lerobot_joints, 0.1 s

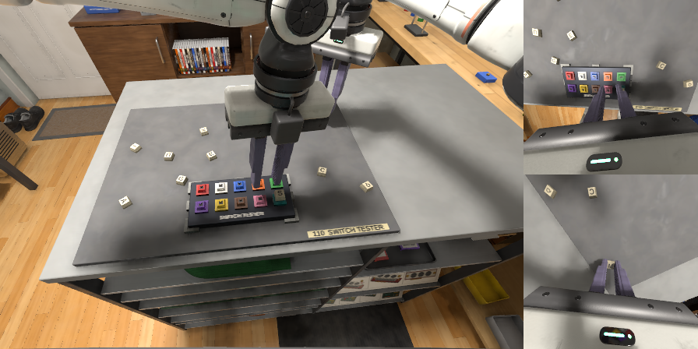R joints 96 13 -89 46 92 -95 -116, 620 -152 73, 1 -1 -100, 52 85 0, 17. L joints 114 7 -104 93 113 -84 96, 396 -8 84, -1 9 -100, 26 -96 -9, 26. Torso joints 350. Base. Head 0 52. Camera 145 0 412, 62 0 -79, 0 -100 0
{"right_j1.pos": 95.6, "right_j2.pos": 13.3, "right_j3.pos": -89.5, "right_j4.pos": 45.6, "right_j5.pos": 92.0, "right_j6.pos": -94.9, "right_j7.pos": -116.0, "right_grip.pos": 13, "left_j1.pos": 113.8, "left_j2.pos": 6.7, "left_j3.pos": -104.2, "left_j4.pos": 93.3, "left_j5.pos": 113.4, "left_j6.pos": -83.6, "left_j7.pos": 96.2, "left_grip.pos": 20, "t1.pos": 349.7, "forward.pos": 0.0, "left.pos": 0.0, "turn_left.pos": 0.0, "pan.pos": 0.0, "tilt.pos": 51.9}

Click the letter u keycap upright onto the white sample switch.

{"right_j1.pos": 97.7, "right_j2.pos": 16.2, "right_j3.pos": -90.7, "right_j4.pos": 58.3, "right_j5.pos": 95.4, "right_j6.pos": -95.5, "right_j7.pos": -85.5, "right_grip.pos": 0, "left_j1.pos": 114.5, "left_j2.pos": 14.2, "left_j3.pos": -107.0, "left_j4.pos": 95.0, "left_j5.pos": 114.1, "left_j6.pos": -82.6, "left_j7.pos": 104.0, "left_grip.pos": 21, "t1.pos": 349.2, "forward.pos": 0.0, "left.pos": 0.0, "turn_left.pos": 0.0, "pan.pos": 0.0, "tilt.pos": 51.9}
